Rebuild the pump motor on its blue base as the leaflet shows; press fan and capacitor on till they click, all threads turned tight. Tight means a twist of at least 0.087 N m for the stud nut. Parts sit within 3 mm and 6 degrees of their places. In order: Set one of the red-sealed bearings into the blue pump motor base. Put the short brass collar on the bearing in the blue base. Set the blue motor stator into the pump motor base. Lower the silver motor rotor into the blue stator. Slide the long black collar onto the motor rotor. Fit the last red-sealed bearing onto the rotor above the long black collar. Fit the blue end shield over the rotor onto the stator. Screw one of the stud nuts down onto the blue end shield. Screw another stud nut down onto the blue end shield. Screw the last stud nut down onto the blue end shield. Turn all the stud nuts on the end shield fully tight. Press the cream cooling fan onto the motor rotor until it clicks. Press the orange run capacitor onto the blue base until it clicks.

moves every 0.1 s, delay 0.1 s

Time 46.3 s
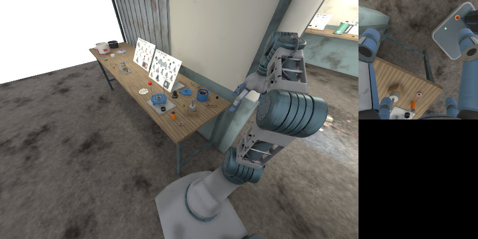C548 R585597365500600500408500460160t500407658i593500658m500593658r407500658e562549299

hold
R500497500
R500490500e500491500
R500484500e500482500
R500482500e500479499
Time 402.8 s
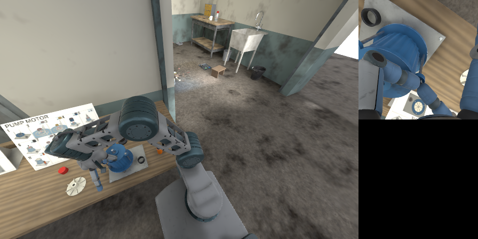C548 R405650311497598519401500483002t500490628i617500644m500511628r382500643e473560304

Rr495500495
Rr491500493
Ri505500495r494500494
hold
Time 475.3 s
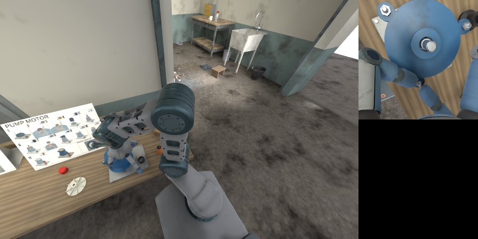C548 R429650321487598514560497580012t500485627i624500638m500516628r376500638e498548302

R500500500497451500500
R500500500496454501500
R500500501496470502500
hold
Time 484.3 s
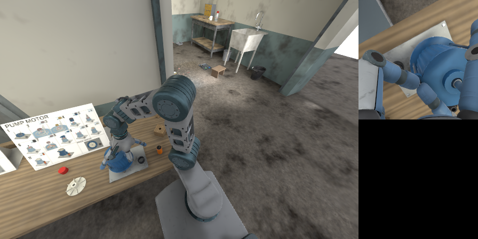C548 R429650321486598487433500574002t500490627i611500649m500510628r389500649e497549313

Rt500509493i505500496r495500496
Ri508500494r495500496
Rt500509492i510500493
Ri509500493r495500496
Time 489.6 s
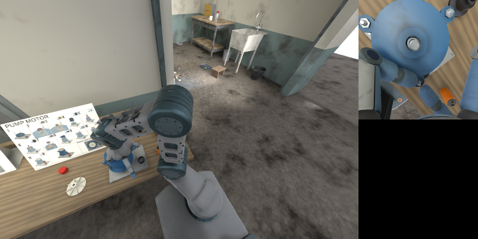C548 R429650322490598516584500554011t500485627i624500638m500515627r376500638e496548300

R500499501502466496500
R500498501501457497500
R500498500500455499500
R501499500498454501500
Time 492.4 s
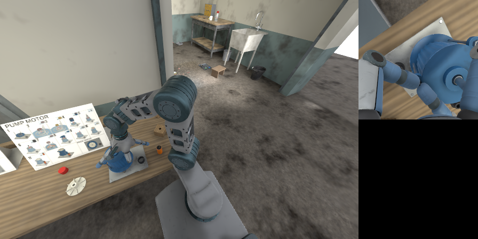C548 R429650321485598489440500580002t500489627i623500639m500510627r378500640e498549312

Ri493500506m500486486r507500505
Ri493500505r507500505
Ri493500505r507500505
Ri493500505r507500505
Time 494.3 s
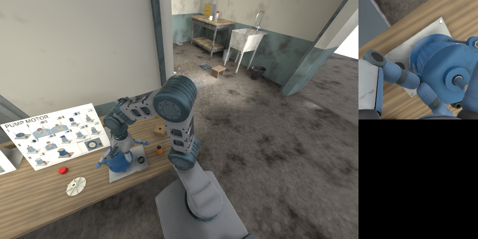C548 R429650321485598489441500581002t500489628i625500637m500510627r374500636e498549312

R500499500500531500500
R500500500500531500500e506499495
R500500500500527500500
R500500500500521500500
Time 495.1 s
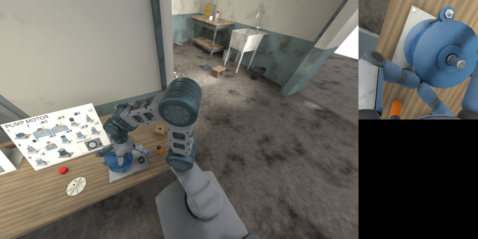C548 R428650321481598499495500600003t500489628i625500637m500511629r374500636e501548308

Rt500507494i501500499m500489489
Rt500502498m500496497
Rt500499500i501500500m500501500
Rt500496500i501500500m500504500
Rt500495500i499500500m500505500
Ri500500499
Ri499500501r501500501
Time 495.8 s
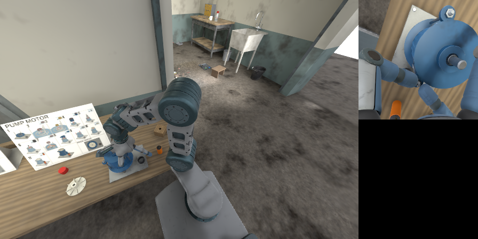C548 R429650321481598499495500600010t500485628i625500637m500514629r374500636e501548308

Rm500501499
Rm500500499r502500502
Rt500501500
hold
hold
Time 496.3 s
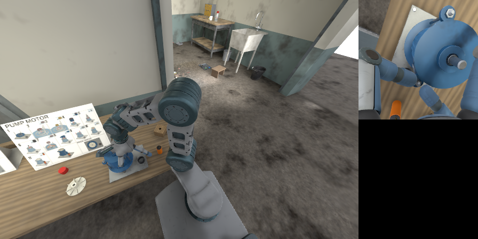C548 R429650321481598499494500600012t500485628i625500638m500516628r376500638e501548308

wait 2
R500500499500501500500
R500500499500502500500
R500500500500502500500
R500500500500502500500
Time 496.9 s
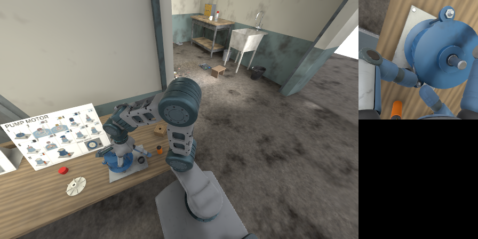C548 R428650321481598500496500600012t500485628i625500638m500516628r376500638e501548308

R500500500500502500500
R500500500500502500500
hold
hold
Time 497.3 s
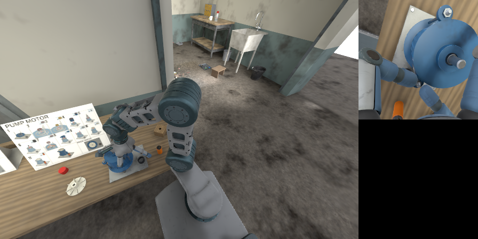C548 R428650321481598500499500600012t500485628i625500638m500516628r376500638e501548308

Rt500505500m500495500
hold
Rt500505500m500495500
Rt500506499
Rt500502498i499500501m500497497r501500501
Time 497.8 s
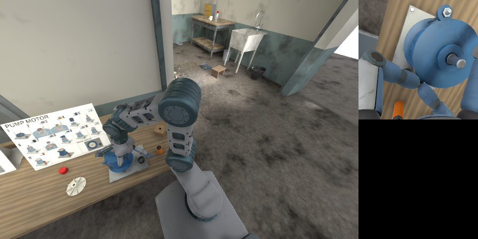C548 R428650321481598500499500600003t500489628i625500638m500512628r376500638e501548308

Rt500502497i496500504m500496496r503500503
Ri495500505r504500504
Rm500496496r505500505
Rm500495496r505500504
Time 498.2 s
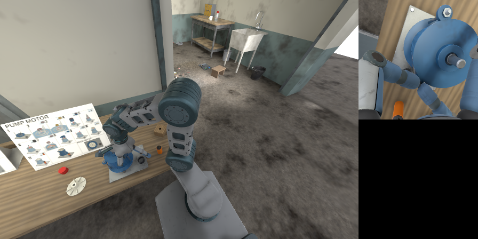C548 R428650321481598500499500600003t500490628i622500640m500512628r378500640e501548308

Rt500503497r502500502
hold
Rt500504496i498500501m500494494r503500502
Rt500504497i504500496r496500496
Rm500494495
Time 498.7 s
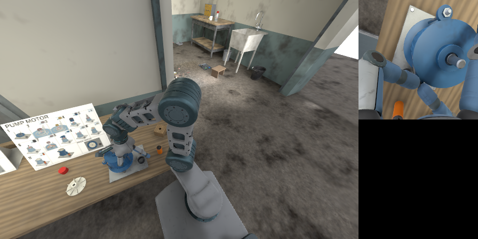C548 R428650321481598500499500600003t500490628i618500643m500512628r383500644e501548308

Ri507500494r493500494
Ri505500495r494500494
Ri503500497
Ri502500498
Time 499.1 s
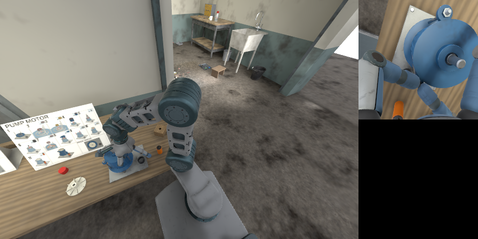C548 R428650321481598500499500600003t500490628i626500636m500512628r376500637e501548308

hold
hold
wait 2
R500500500500515500500
R500499500500530500500
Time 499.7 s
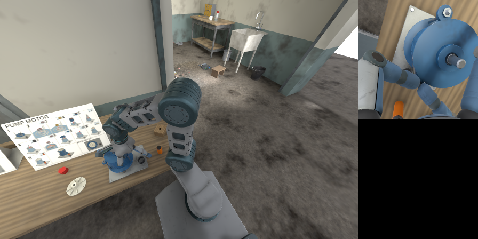C548 R428650321481598500501500600003t500490628i627500635m500512628r376500637e501548308

R500499500500537500500
R500500500500536500500
R500500500500531500500
R500500500500526500500
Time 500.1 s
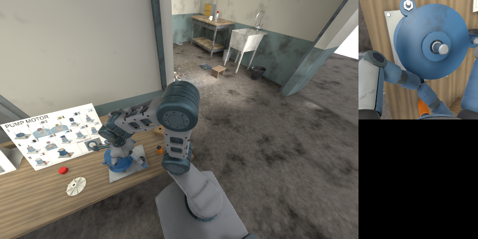C548 R429650321483598510550500587002t500490628i627500635m500511628r376500637e500548304

R500500500500523500500
R500500500500523500500
R500500500500523500500
R500500500500522500500
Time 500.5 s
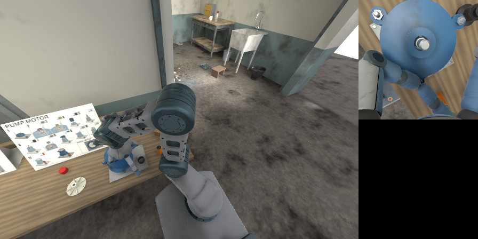C548 R429650321488598514577500564003t500490628i627500635m500512628r376500637e498548301

R500500500498522503500
R500501500495522506500
R500501500493522507500
R500501500492521507500
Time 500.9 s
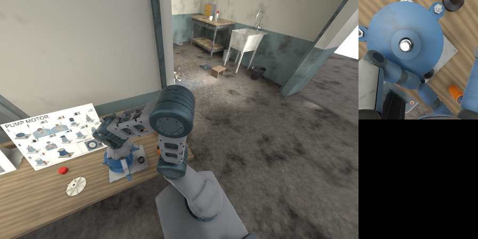C548 R429650321487598514593507536003t500490628i627500635m500512628r376500637e497549299

R500501500492518506500
R500500501493514504500
R500501501494512502500
R500501500494511502500
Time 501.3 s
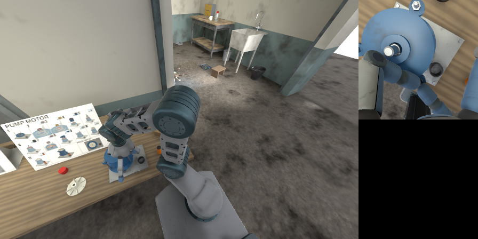C548 R429650321483598507598517511002t500490627i627500635m500511627r376500637e499549299

R500500500494511502500i500500499
R500501500494512501500
R500501500495512501500i499500501
R500501501496511500500
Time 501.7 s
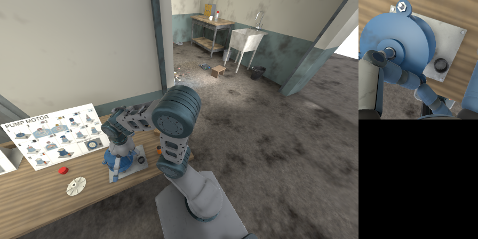C548 R428650321481598502598519493002t500490627i625500637m500511628r376500637e499549300

R500501501497507500500i501500499
hold
hold
Rt500502499
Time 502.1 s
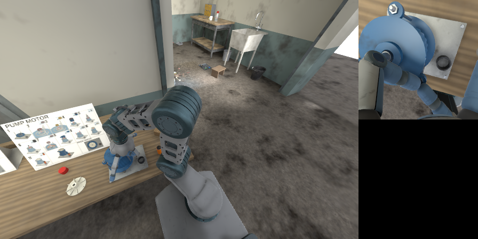C548 R428650321480598500597519484001t500491626i625500636m500511628r376500637e499549299

Rm500496496r499500499
Rt500501500m500499499
Rt500499500m500501500r500500499
Rt500496500m500503500r500500499
Rt500495500m500505500r499500499
Rm500503500
hold
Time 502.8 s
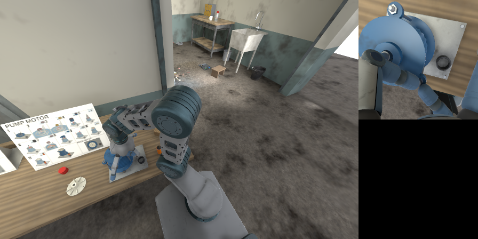C548 R428650321480598500597519484007t500488626i625500637m500514628r379500640e499549299

hold
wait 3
R500500500501497499500
R500499501505482499500e502500506
R500498501509465499500
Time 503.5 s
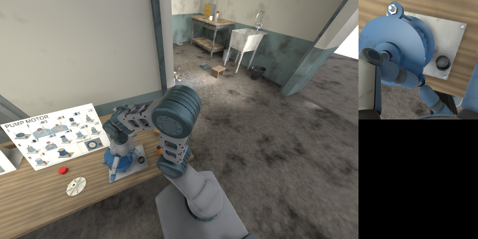C548 R429650321481598500597519485010t500486626i625500637m500515628r377500638e499549299

R500499500511456498500
R500498500511455498500t500499501i500500501r499500499
R500498500509454498500r499500500
R501499501507454499500t500499501r500500501
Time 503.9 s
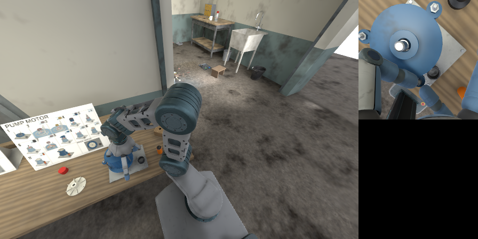C548 R429649321481598504589515543010t500486626i626500636m500515628r377500638e501549302

R500500500507454499500i499500501r500500501
R500500500508455499500i499500501
R500500500508455499500
R500501500507454500500
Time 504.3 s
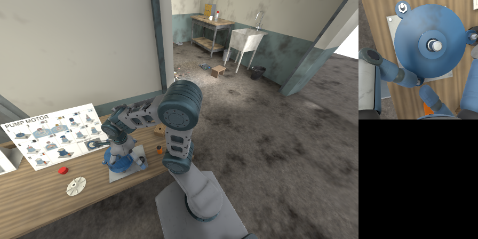C548 R429649321481598502543506590011t500485627i625500637m500515628r376500638e501548305

R500501500506454500500
R500501500504454500500
R500502500500454500500
R500502500498457499500
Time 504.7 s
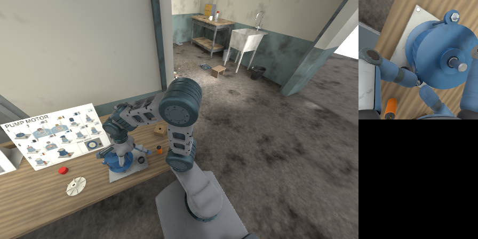C548 R429649321481598498478497597011t500485627i624500638m500515628r376500638e501548308

R500501501498472499500
hold
hold
hold
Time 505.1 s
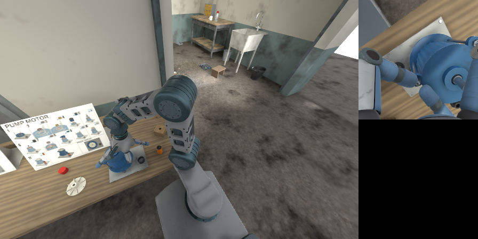C548 R429650321485598489440500580011t500485627i624500638m500515628r376500638e498549312

R500500499
hold
R501500499
hold
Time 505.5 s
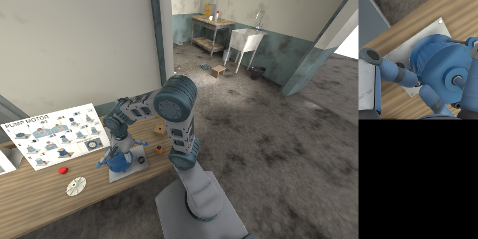C548 R429650321485598489440500580011t500485627i624500638m500515628r376500638e498549312

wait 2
Rt500505500m500495500
hold
Rt500505500m500495500
Rt500505500m500499500
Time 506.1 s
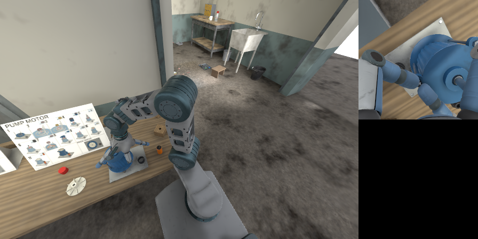C548 R429650321485598489440500580003t500489627i624500638m500512628r376500638e498549312

R500500500t500500499m500499499
Rt500503496i498500502m500494494r502500501
Rt500506492i495500505m500488488r505500504
Rt500509491i493500506m500485485r507500506
Ri493500506r507500505
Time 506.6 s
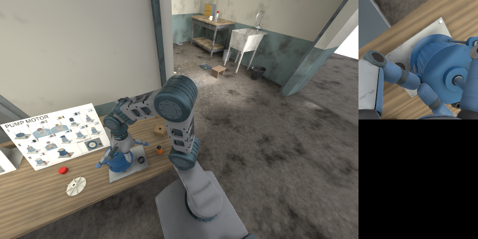C548 R429650321485598489440500580002t500490627i623500640m500511627r378500640e498549312

Ri493500505r507500505
Ri493500505r507500505
Ri493500505r507500505
Ri493500505r507500505
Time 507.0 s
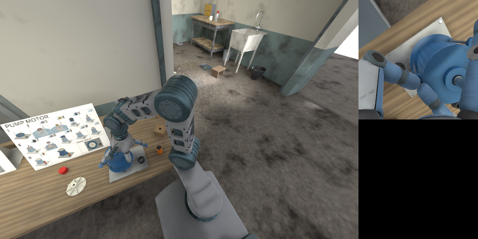C548 R429650321485598489440500580002t500490627i614500646m500511628r387500646e498549312

Rt500509492i506500495r492500493
Ri508500494r488500491
Rr488500491
Ri508500493r489500491
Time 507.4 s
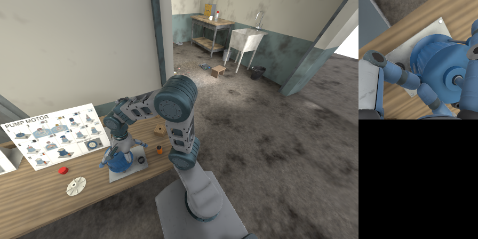C548 R429650321485598489440500580002t500490627i615500646m500511628r384500645e498549312

Ri507500494
Ri507500494
Ri505500495
hold
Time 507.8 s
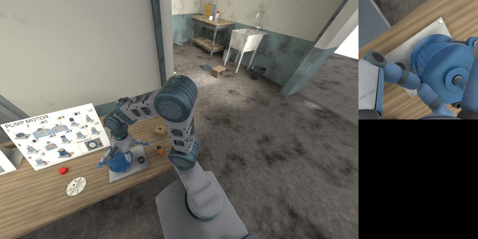C548 R429650321485598489440500580002t500490627i623500639m500511628r374500636e498549312

hold
hold
R500500500500504500500
R500500500500509500500
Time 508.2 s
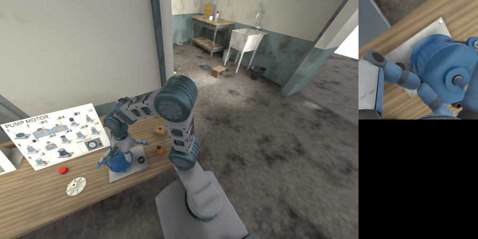C548 R429650321485598489440500580002t500490627i625500636m500511628r374500636e498549312

R500500500500511500500
R500500500500512500500
R500500500500512500500
R500500500500512500500
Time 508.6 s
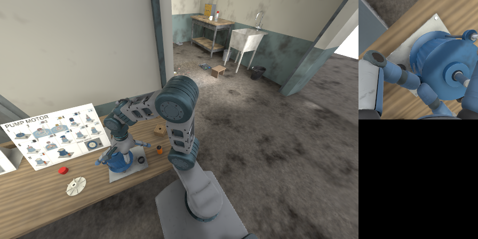C548 R429650321483598491452500588002t500490627i625500637m500511628r374500636e499549311

R500500500500512500500
R500500500500512500500
R500500500500512500500
R500500500500512500500
